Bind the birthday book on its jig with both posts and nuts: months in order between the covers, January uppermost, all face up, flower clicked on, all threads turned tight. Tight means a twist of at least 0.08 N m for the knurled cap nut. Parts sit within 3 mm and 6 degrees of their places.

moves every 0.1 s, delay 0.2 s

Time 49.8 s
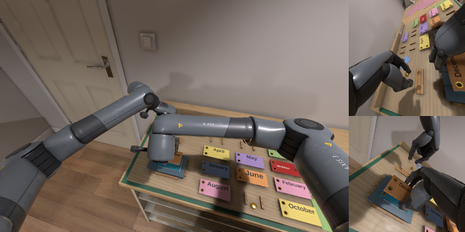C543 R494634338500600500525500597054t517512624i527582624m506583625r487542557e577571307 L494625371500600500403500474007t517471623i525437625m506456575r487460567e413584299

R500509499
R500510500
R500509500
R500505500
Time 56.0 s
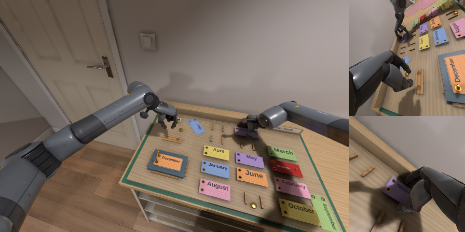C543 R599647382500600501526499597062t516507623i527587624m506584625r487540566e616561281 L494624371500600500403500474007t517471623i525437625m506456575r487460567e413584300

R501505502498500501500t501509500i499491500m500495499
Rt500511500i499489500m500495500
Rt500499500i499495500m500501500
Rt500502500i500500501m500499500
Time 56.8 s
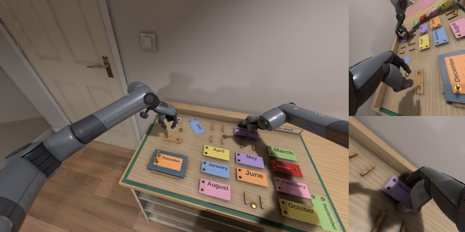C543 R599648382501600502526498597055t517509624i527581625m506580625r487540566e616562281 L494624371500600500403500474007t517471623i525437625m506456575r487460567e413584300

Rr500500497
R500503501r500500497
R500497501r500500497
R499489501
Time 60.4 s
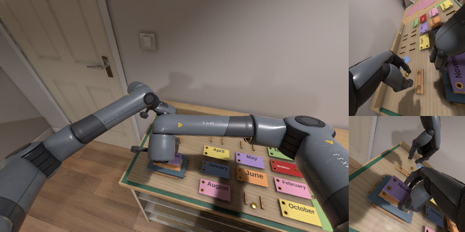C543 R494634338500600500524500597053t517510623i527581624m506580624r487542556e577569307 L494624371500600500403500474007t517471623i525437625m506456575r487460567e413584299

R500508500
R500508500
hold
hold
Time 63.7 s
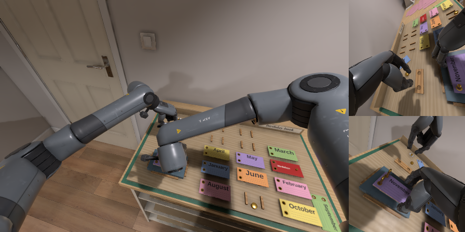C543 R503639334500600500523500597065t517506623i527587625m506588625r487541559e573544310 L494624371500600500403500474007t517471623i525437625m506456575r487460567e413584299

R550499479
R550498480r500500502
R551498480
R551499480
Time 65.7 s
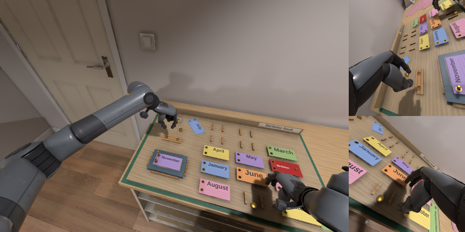C543 R591637299499600500526500597064t517506623i527587625m506587625r487540566e621535213 L494624371500600500403500474007t517471623i525437625m506456575r487460567e413584300

R534507487
R519511493
R507512497
R502507499
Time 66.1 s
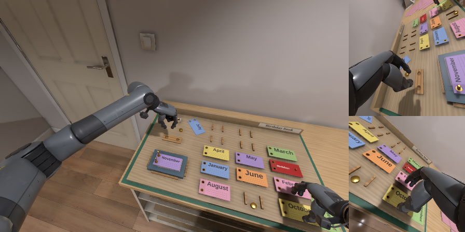C543 R610639291500600500526500597064t517506623i527587625m506587625r487540566e615527207 L494625371500600500403500474007t517471623i525437625m506456575r487460567e413584299

hold
hold
hold
R499507499
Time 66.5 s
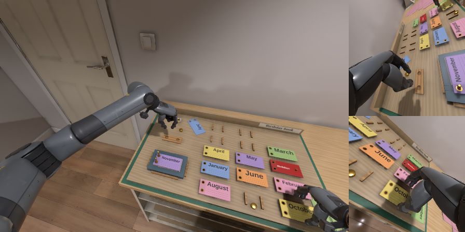C543 R612642290500600500526500597064t517506623i527587625m506587625r487540566e617528208 L494625371500600500403500474007t517471623i525437625m506456575r487460567e413584299

R499515498
R500517498e504516499
R501514499e503514499
R500508500e502508500
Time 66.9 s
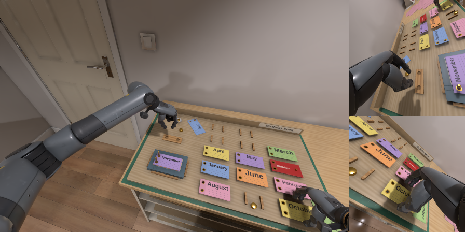C543 R611645290500600500526500597064t517506623i527587625m506587625r487540566e618530208 L494625371500600500403500474007t517471623i525437625m506456575r487460567e413584299

Re501502501
hold
Rt500503500i500497500m500497499
Rt500509500i499491500m500492499
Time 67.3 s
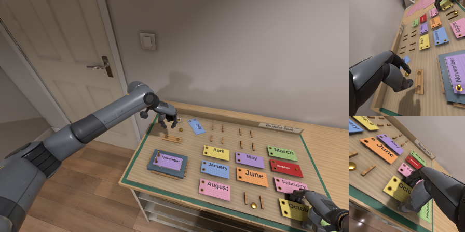C543 R611649289500600500526500597064t517506623i527587625m506587625r487540566e618534208 L494624371500600500403500474007t517471623i525437625m506456575r487460567e413584299

Rt500502500i500497500m500495500
Rt500505500i500498500m500498500r500500499
Rt501509500i500497500m500498500r500500497
Rt501512499i500495500m500497499
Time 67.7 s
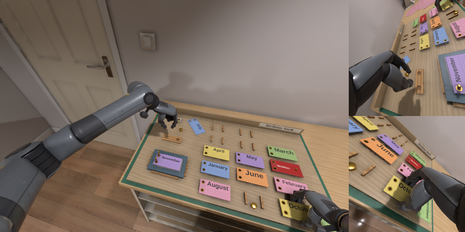C543 R611649289500600500526500597055t517510624i527582625m506582624r487540566e619534208 L494624371500600500403500474007t517471623i525437625m506456575r487460567e413584299

Rt500510499m500496499r500500497
Rt500510499i499493500m500494499r500500497
R500499500r500500497
R500493500r500500497
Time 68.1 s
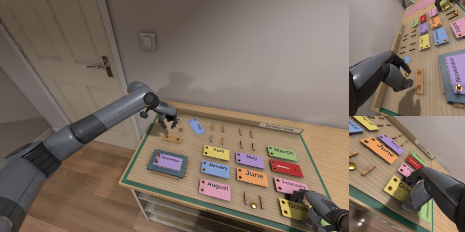C543 R611648289500600500526500597054t517512624i527583625m506583624r487540563e619534208 L494624371500600500403500474007t517471623i525437625m506456575r487460567e413584299

R499486501r500500497
R495481509
R489480520
R481485532t501511499r500501498
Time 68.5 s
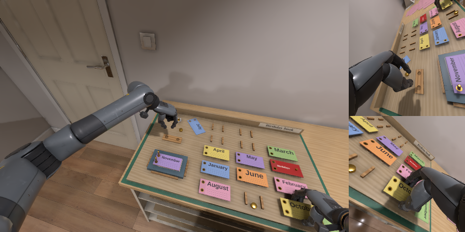C543 R611645290500600500526500597054t516512623i527582625m506582624r487540560e618532208 L494624371500600500403500474007t517471623i525437625m506456575r487460567e413584299

R473490541
R464493539
R456494531r500501499
R450494523
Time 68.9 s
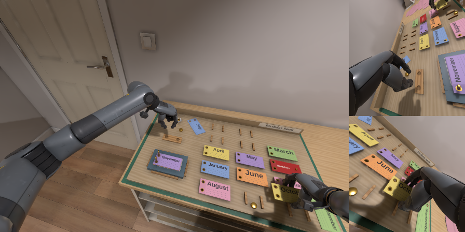C543 R606639300500600500526500597054t516512623i527582625m506582624r487541558e622532217 L494624371500600500403500474007t517471623i525437625m506456575r487460567e413584299

R447495517
R445495514
R445496513
R445496513500499500500
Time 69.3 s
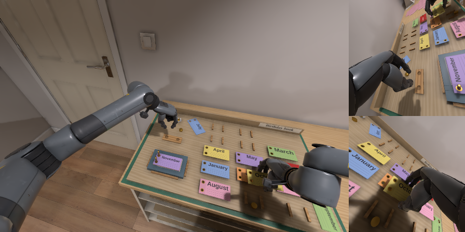C543 R586637313500600500526500597054t516512623i527582625m506582624r487542557e626532241 L494624371500600500403500474007t517471623i525437625m506456575r487460567e413584299

R446496513
R446496513
R446496513e465502558
R446496513500499501500
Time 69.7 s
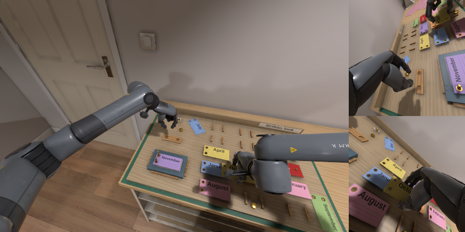C543 R562634319501600500525500597053t516512623i527582625m506582624r487542557e619531270 L494624371500600500403500474007t517471623i525437625m506456575r487460567e413584299

R445495513
R446496513
R446495514
R446495514
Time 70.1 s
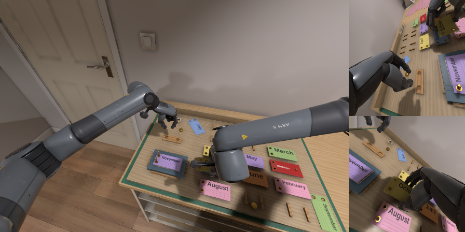C543 R539633326500600500525500597053t516512623i527582625m506582624r487542557e602534293 L494625371500600500403500474007t517471623i525437625m506456575r487460567e413584299

R446496513
R448497513
R451498513t502511499r500501500
R462501510
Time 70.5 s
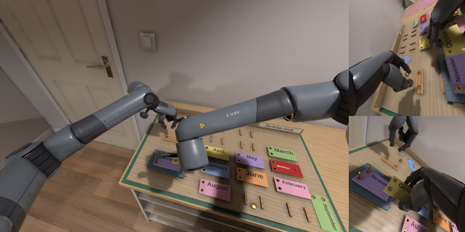C543 R512631333500600500525500597053t516512623i527582625m506582624r487542557e583538306 L494625371500600500403500474007t517471623i525437625m506456575r487460567e413584299

R475504506500500501500
R489507503
R497508501
R500506500
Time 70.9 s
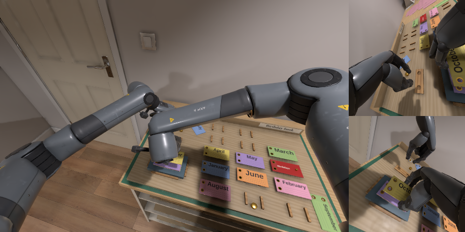C543 R496631337500600500525499597053t517512623i527582625m506582624r486543556e568542311 L494625371500600500403500474007t517471623i525437625m506456575r487460567e413584299

hold
hold
hold
R501501501
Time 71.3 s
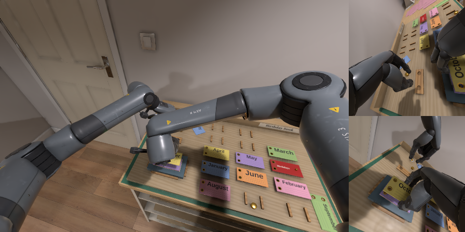C543 R494634337500600500525500597053t517512623i527582625m506582624r486543557e567544312 L494624371500600500403500474007t517471623i525437625m506456575r487460567e413584299

R502503501
R502505501
R501507500
R500508500
R499507500
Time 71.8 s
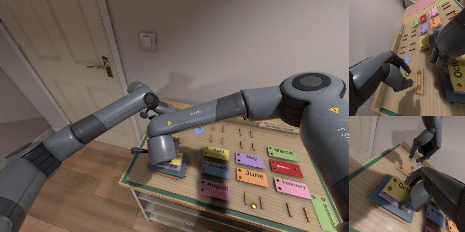C543 R495635338500600501525500597053t517512623i527582625m506582624r486543557e567545312 L494624371500600500403500474007t517471623i525437625m506456575r487460567e413584299

R500504500
R500501499
hold
hold
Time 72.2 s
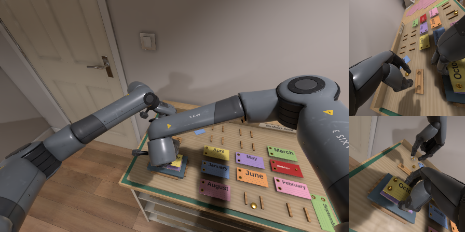C543 R495638338500600500525500597054t517512623i527582625m506582624r486543557e566546312 L494625371500600500403500474007t517471623i525437625m506456575r487460567e413584299

R500506500
R500513500
R500516500t500511499
R500514500t500508500i500495500m500496500
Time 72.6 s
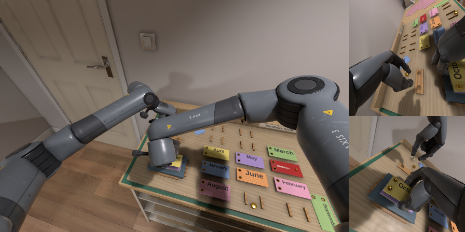C543 R495639338500600501525500597054t517512623i527582625m506582624r486543557e566547312 L494624371500600500403500474007t517471623i525437625m506456575r487460567e413584299

R500508500t500503500i500498500m500499500
Rt500499500i500501500m500501500
R500502499499500500500t501499500i500502500m500502500
R500502500t500498500i500502500m500502500
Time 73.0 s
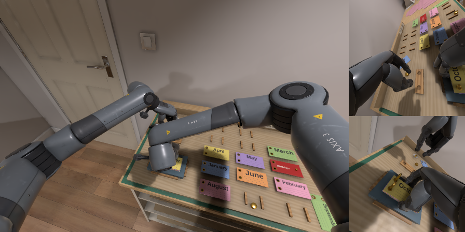C543 R495644338500600501525499597054t517511624i527582625m506582624r486543557e565550312 L494624371500600500403500474007t517471623i525437625m506456575r487460567e413584299

Rt500498500i500503500m500503500
Rt500496500i500505500m500505500
Rt500497500m500505500
Ri501505500m500505500
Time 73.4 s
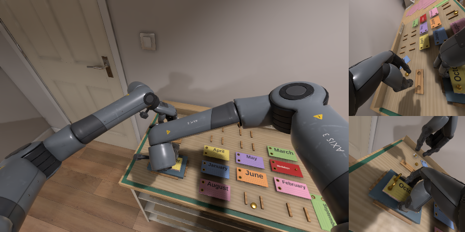C543 R494644338500600500525500597058t517509624i527583625m506584624r486543557e565550312 L494624371500600500403500474007t517471623i525437625m506456575r487460567e413584299

Ri500504500
R501501500i500504500
R504494499
R507487499
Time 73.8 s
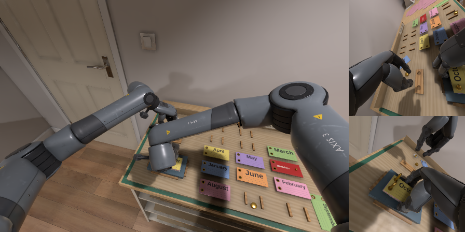C543 R494644338500600500525500597065t517506624i527587625m506588624r486543557e565550312 L494624371500600500403500474007t517471623i525437625m506456575r487460567e413584299

R508483498i500499500m500498500r500499503
R508483498i500498500r500498506
R505490498i500497500r500497507
Rr500499506
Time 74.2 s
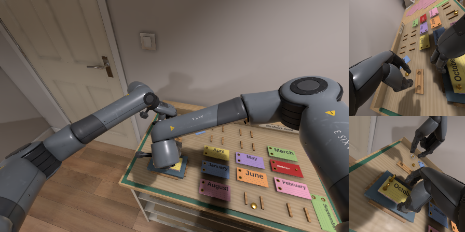C543 R497639337500600500525500597066t517506624i527589625m506589624r487542558e568547312 L494624371500600500403500474007t517471623i525437625m506456575r487460567e413584299

R500500501r500500504
Rr500500503
hold
hold
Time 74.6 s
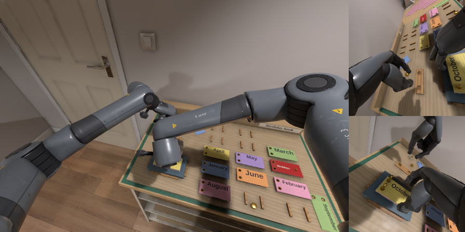C543 R498637337500600500525500597065t517506624i527587625m506587624r487540565e570545311 L494625371500600500403500474007t517471623i525437625m506456575r487460567e413584299

Ri500501500m500499500
Rt500496501i501506501m500488498
Rt500489500i501512500m500471483
Rt500484499i502516499m500459462
Rt500485498i501512498m500469456
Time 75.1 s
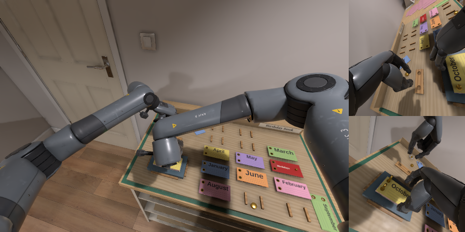C543 R498637337500600500525500597065t517505624i527588625m506585624r487540566e570545311 L494624371500600500403500474007t517471623i525437625m506456575r487460567e413584299

Rm500485472
Rm500496489
Rm500499494
Rm500500495
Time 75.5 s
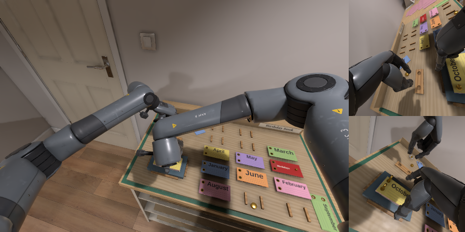C543 R498637337500600500525500597068t517488622i529602625m506544580r487540566e570545311 L494624371500600500403500474007t517471623i525437625m506456575r487460567e413584299

hold
hold
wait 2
R509500496500502500500t500510502i500498500
R520500493500504500500t500515501i499492500
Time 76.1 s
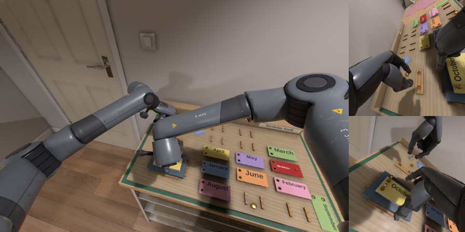C543 R498637337500600500525500597069t517487622i529601625m506544575r487540566e570545311 L494624371500600500403500474007t517471623i525437625m506456575r487460567e413584299

R530500490501507500500t500516499i499490500
R537500487500509499500t500508498
R545501484500512499500t500503498i500496497
R551502483500516499500t500501499i500497497
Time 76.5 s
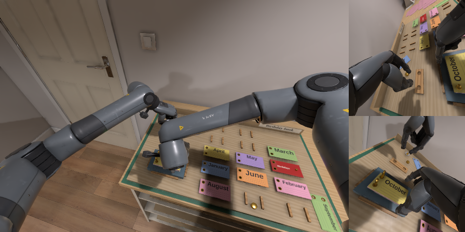C543 R506637334500600500531500595051t517501623i528593626m506544575r487540566e575544310 L494625371500600500403500474007t517471623i525437625m506456575r487460567e413584299

R552501482500518500500t500504499i500498500
R551501482500519500500t500500499i500500499
R549501483499519499500i500500499
R547501484499519499500
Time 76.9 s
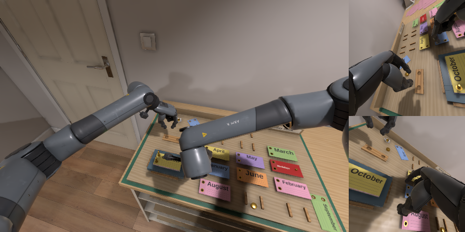C543 R527638327499600500551500586044t517505621i527588623m506544575r487540566e589542304 L494624371500600500403500474007t517471623i525437625m506456575r487460567e413584299

R545501484500519499500t500499500
R544501485500519499500
R543501485499519499500
R542501486499519499500
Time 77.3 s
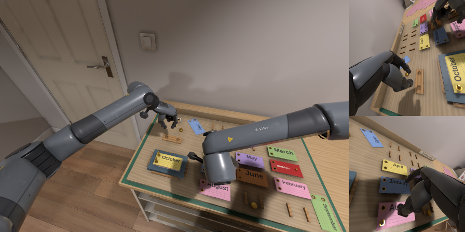C543 R547638320499600500573500568045t517504621i527588622m506544575r487540566e602540295 L494624371500600500403500474007t517471623i525437625m506456575r487460567e413584299

R542501486500519499500
R542501486500520499500e519493474
R542501485500520499500
R543501486500519500500
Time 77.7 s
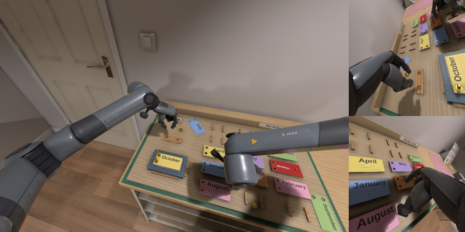C543 R566638313500600500590500545045t517504621i527588622m506544575r487540566e612539284 L494624371500600500403500474007t517471623i525437625m506456575r487460567e413584299

R544501485500519500500
R544500485499519499500
R545501484499519499500
R547501484500519499500
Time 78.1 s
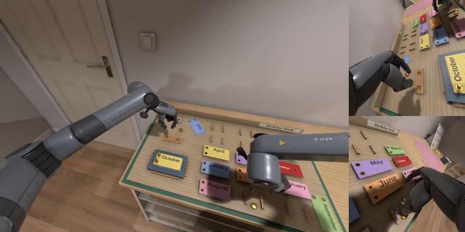C543 R585639307499600501599500516045t517504621i527588622m506544575r487540566e620536270 L494624371500600500403500474007t517471623i525437625m506456575r487460567e413584299

R550501483500519500500
R552501483500518500500
R552501483500517499500
R551501483500515499500
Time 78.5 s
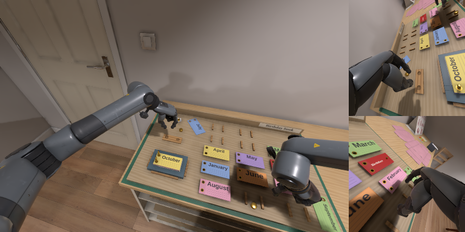C543 R606639299500600500599500487045t517504621i527588622m506544575r487540566e625534253 L494624371500600500403500474007t517471623i525437625m506456575r487460567e413584299

R547504485500512500500
R540507487500510500500
R525511491
R511513496
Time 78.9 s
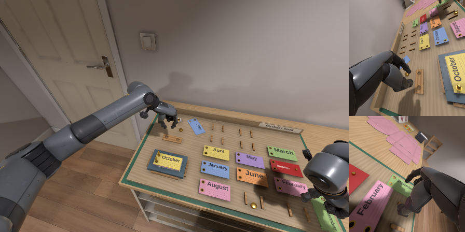C543 R626640293500600500594500467045t517504621i527588622m506544575r487540566e626532240 L494624371500600500403500474007t517471623i525437625m506456575r487460567e413584299

R502509499
hold
hold
hold
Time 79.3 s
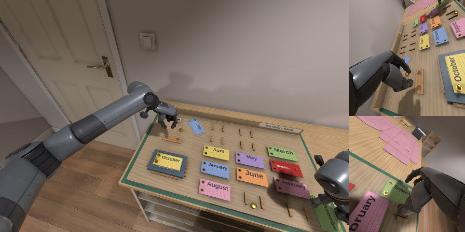C543 R635645289500600500592500461045t517504621i527588622m506544575r487540566e626533240 L494624371500600500403500474007t517471623i525437625m506456575r487460567e413584299

R499505499500501500500t500502498i500498497
R498510498500502500500t500504500i500496500
R499512498t500502498i500499498
R500511499i500500499
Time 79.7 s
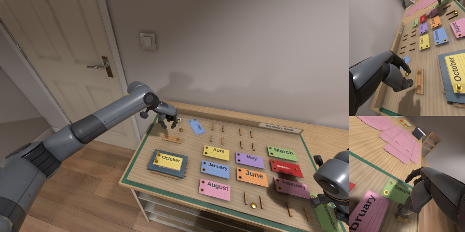C543 R635646289500600500592500461044t517505620i527587622m506544575r487540566e626533241 L494624371500600500403500474007t517471623i525437625m506456575r487460567e413584299

R500507500
hold
hold
Rt500499500
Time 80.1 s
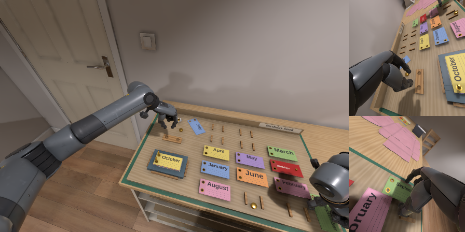C543 R635650289500600500591500459041t517507618i527586620m506544575r487540566e626535244 L494624371500600500403500474007t517471623i525437625m506456575r487460567e413584299

hold
R500505499
R500507500500500501500t500502496i500497496
R500509499t500508490i499492490
R501510499t500509494i499493496
